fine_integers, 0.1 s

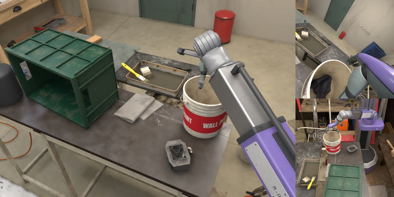R 516 -492 261, 0 0 -100, 0 -100 0, 93, tips 15 -14 119, 21 108 116, 4 112 119, -12 113 115, -29 108 93. Camera 343 298 856, 36 -66 -66, -89 -44 -4
51565,-49170,26101,31400,-46,26,9310,1496,-1416,11926,2113,10796,11579,410,11167,11875,-1248,11313,11520,-2882,10831,9342

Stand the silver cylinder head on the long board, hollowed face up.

51523,-49249,28137,31417,-40,2,9310,1496,-1816,11826,2118,11119,11420,409,11288,11923,-1254,11307,11524,-2885,10835,9339
